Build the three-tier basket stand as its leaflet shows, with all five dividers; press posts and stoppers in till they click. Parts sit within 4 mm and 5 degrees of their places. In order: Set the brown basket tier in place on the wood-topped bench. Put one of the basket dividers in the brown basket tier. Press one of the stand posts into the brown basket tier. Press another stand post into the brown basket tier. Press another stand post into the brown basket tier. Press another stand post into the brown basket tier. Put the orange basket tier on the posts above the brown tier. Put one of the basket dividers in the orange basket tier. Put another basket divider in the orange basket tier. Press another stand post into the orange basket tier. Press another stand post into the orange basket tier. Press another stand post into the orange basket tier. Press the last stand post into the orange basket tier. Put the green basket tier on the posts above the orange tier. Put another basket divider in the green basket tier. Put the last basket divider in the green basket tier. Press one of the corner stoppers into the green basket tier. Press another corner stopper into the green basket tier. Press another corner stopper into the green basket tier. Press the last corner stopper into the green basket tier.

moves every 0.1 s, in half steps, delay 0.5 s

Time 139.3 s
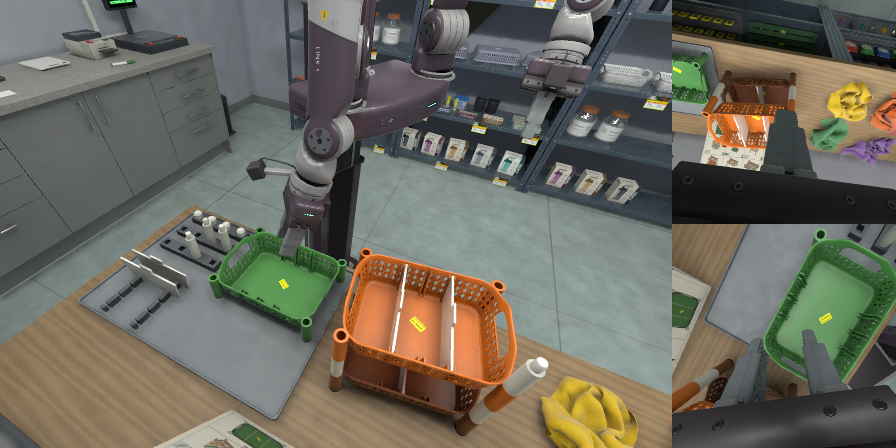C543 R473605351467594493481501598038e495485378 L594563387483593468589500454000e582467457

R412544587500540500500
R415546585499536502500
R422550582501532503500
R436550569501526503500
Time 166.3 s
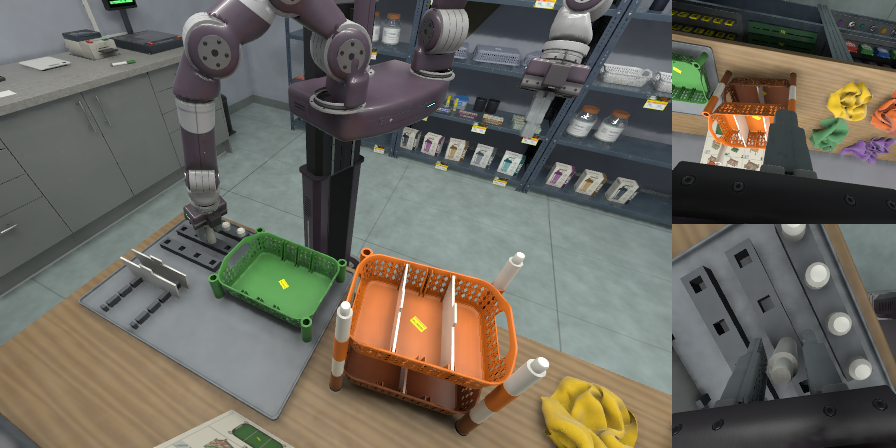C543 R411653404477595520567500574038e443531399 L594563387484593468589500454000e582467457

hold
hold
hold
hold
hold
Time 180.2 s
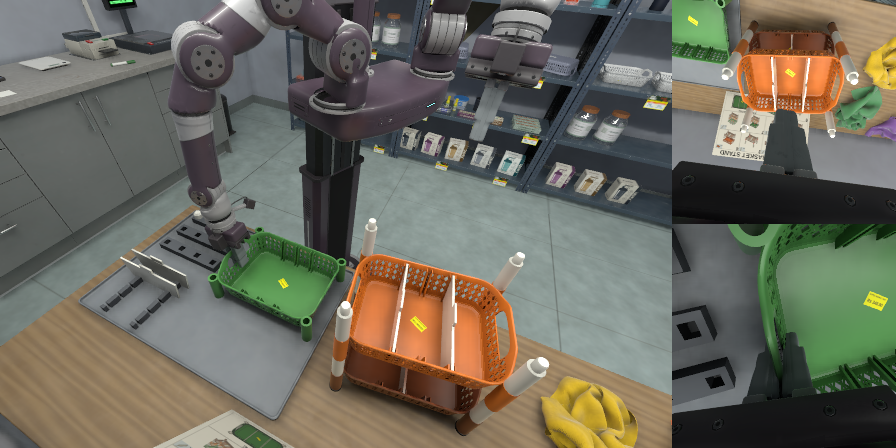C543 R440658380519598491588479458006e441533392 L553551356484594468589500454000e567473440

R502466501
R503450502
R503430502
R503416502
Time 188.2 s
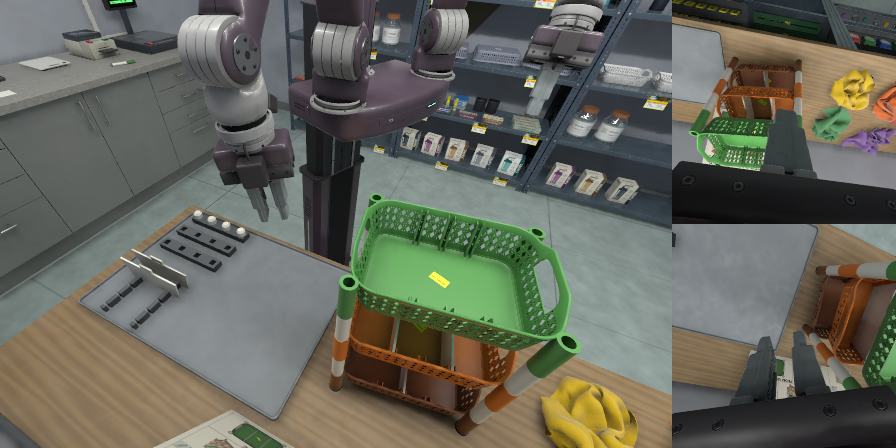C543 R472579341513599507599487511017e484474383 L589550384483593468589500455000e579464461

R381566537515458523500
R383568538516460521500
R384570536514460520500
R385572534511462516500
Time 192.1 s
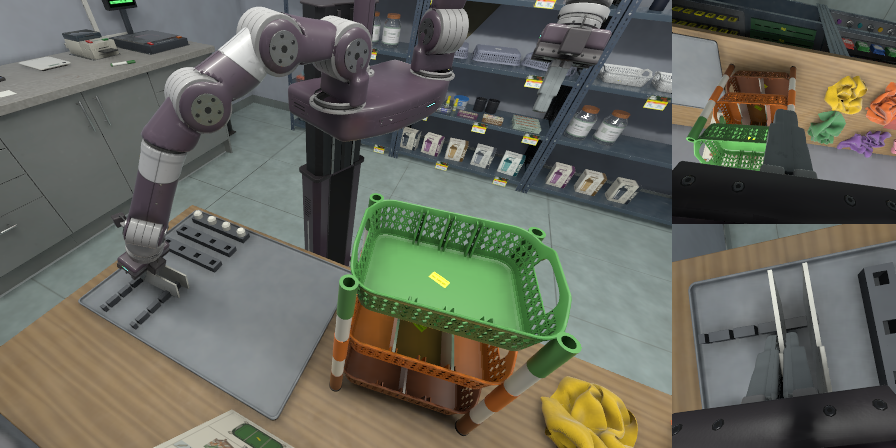C543 R381654368455587522543500590007e440547379 L594550388484593468589500455000e580464463

R572390480501486498500
R583400477501482498500
R590406474501480498500
R596412471501476498500
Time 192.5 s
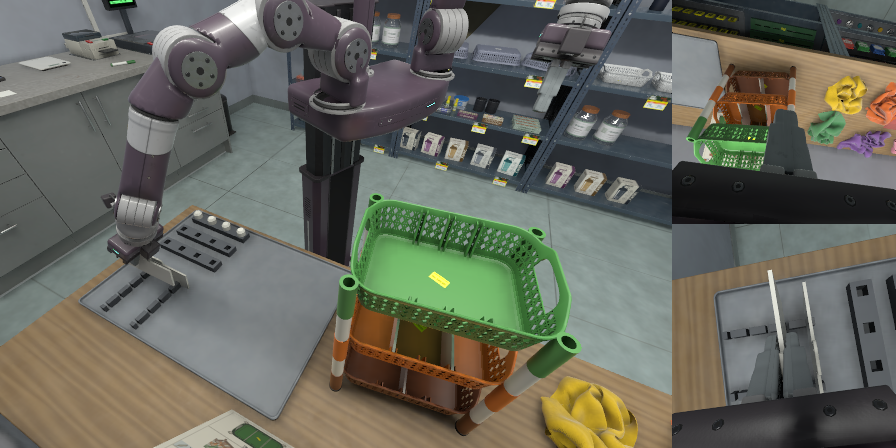C543 R383637366454586520541501591007e441529378 L594550388484593468589500455000e580464463

R602416469502472497500
R604422468502470497500
R608426466501468498500
R609430464501468498500
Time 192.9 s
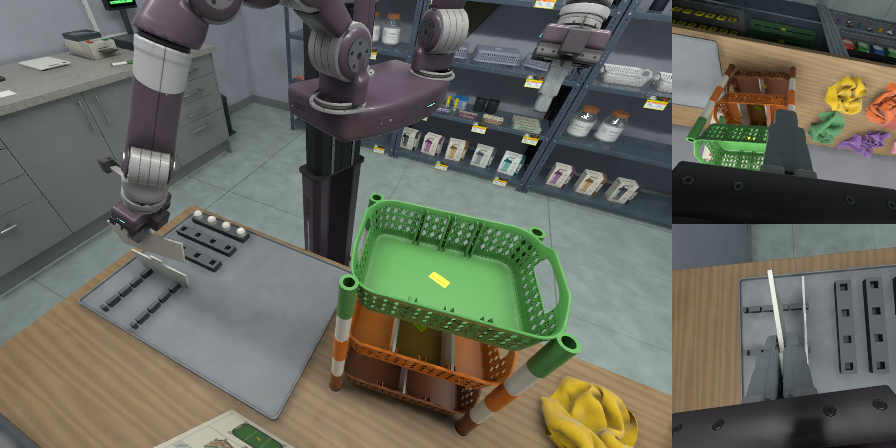C543 R400611361451586513528501596007e457499379 L594550388484593468589500455000e580464463

R612432464501466498500
R614438465501464498500
R615440463501462498500
R617440462501460498500
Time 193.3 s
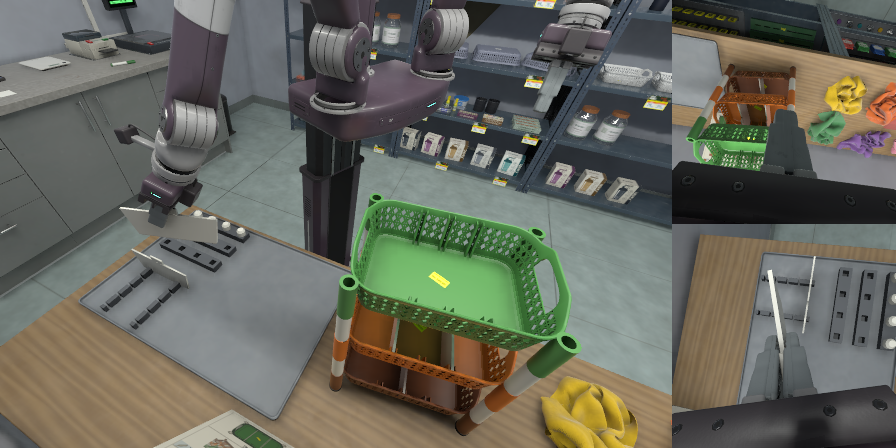C543 R419595354450586504510501600007e470486382 L594550388484593468589500455000e580464463

R616442464501460498500
R619446463499460497500
R622448462499458497500
R623448461501458498500
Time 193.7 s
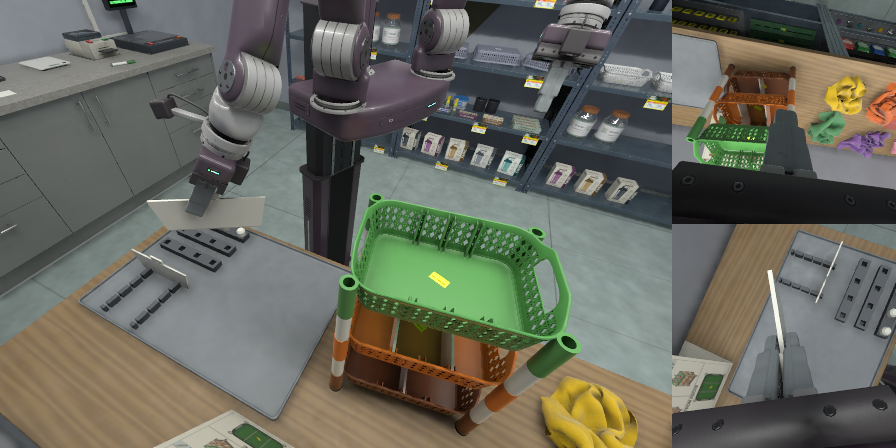C543 R443580346450586491484500599007e487474388 L595550388484593468589500455000e580464463

R622450462501460498500
R624450462501460498500
R624452462501460498500
R627456461500460496500
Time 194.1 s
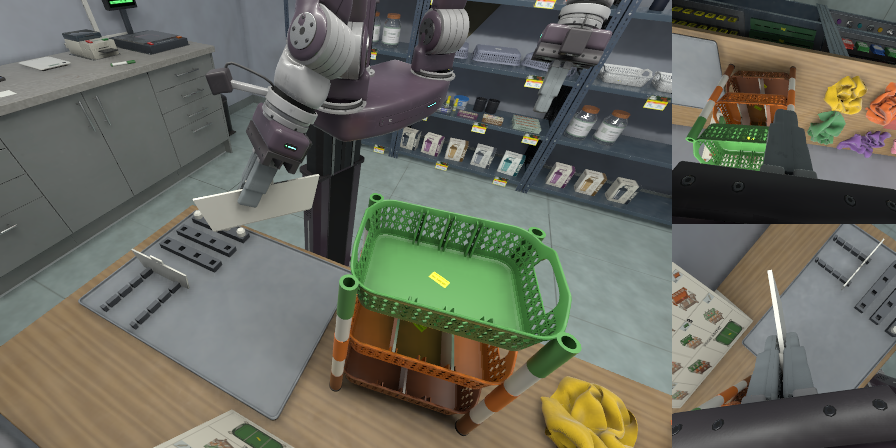C543 R468568337454586477456500590007e498466396 L595550388484593468589500455000e580464463

R627460461499460497500
R627468461499462497500
R629480462499466497500
R629500462499468497500
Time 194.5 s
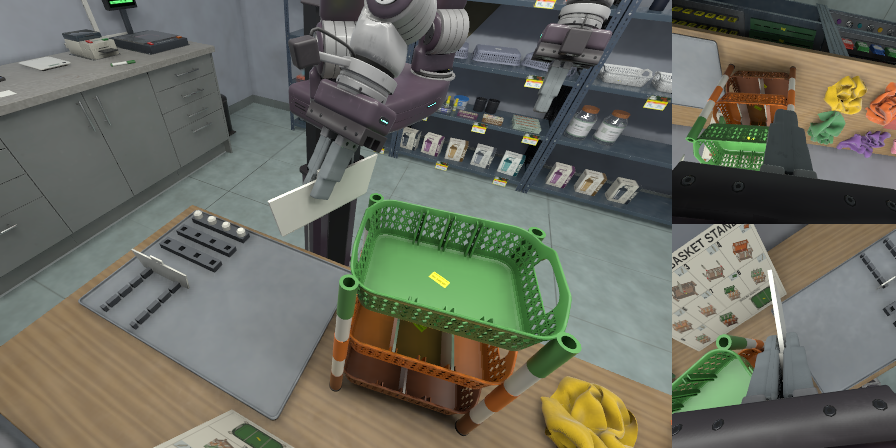C543 R494557328463586465431499572007e505463400 L595550388484593468589500455000e580464463

R621524464501470498500
R590550474498478499500
R555566486498488499500
R524554498499494497500
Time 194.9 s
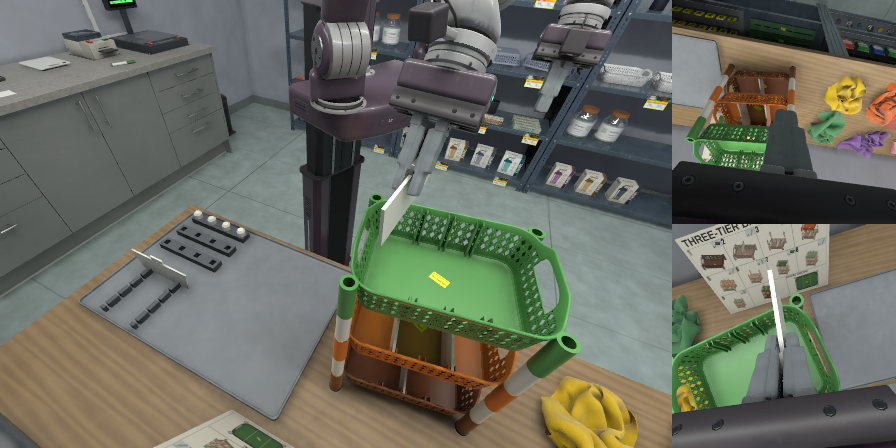C543 R521549319475586456413500550007e512463398 L595550388484593468589500455000e580464463

R508534502
R500516504
hold
hold
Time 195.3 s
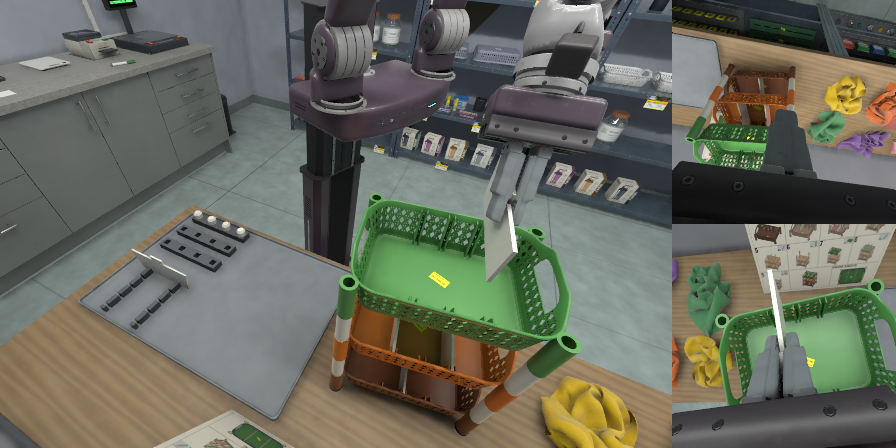C543 R546554311484587453405499532007e523469389 L595551388484593468589500455000e580464463

hold
R500500500
R499504497
R498506496
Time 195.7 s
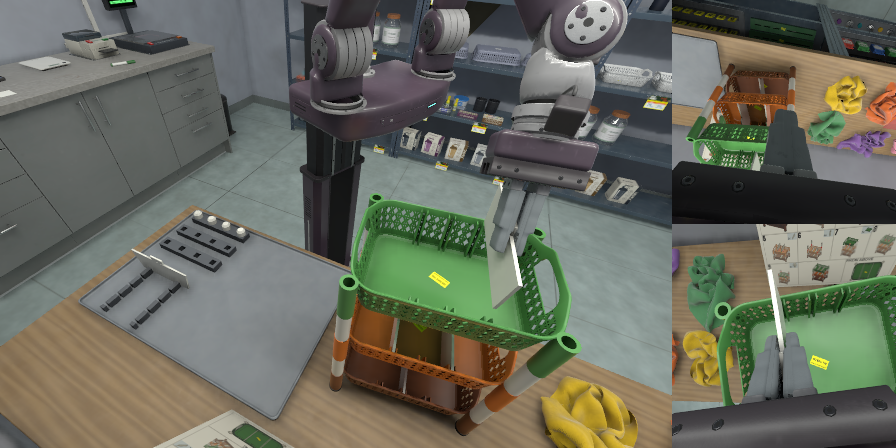C543 R549563310486587452404500529007e526473385 L595550388484593468589500455000e580463463

R498506496501502503500
R499508497
R502508501
R500508504
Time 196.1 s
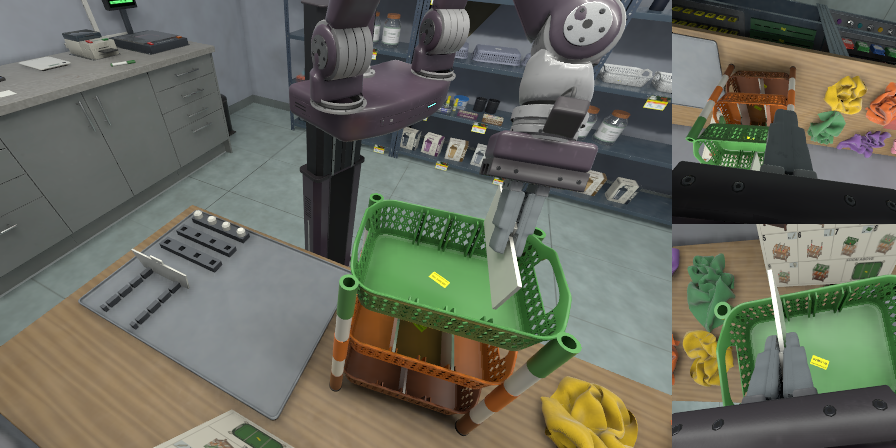C543 R549563310486587452404500529007e526473385 L595550388484593468589500455000e580464463

R499508506
R501508505
R501508505
R500508504
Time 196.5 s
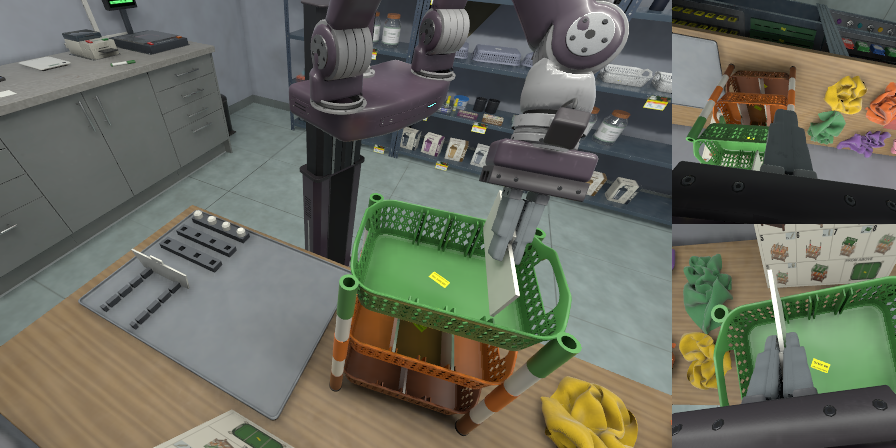C543 R549565308484587453405499530007e527475383 L595550388484593468589500455000e580464463

R500508504
R501510505
R500510507
R501508505
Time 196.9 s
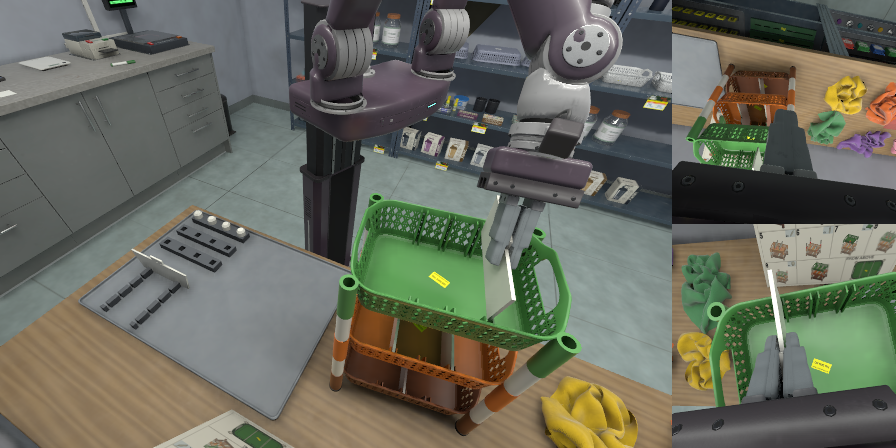C543 R549567309484587453405499530007e528475383 L595550388484593468589500455000e580464463

R500508504
R500508504
R500508504
R501508505
